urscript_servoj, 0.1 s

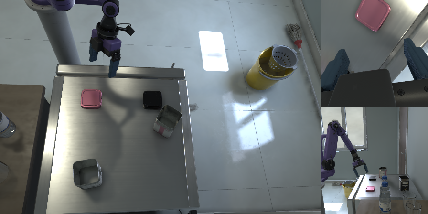R joints -43 -7 10 139 -45 33 138, 328 239 985, 36 -17 -92, -72 -68 -16, 94. Camera 813 323 1726, -40 14 -91, 5 99 14
servoj([-0.7551, -0.1214, 0.1829, 2.4237, -0.7881, 0.5707, 2.4031])
rq_move(0)

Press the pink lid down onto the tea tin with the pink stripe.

servoj([-0.7335, -0.1415, 0.2255, 2.5089, -1.1008, 0.5034, 2.5730])
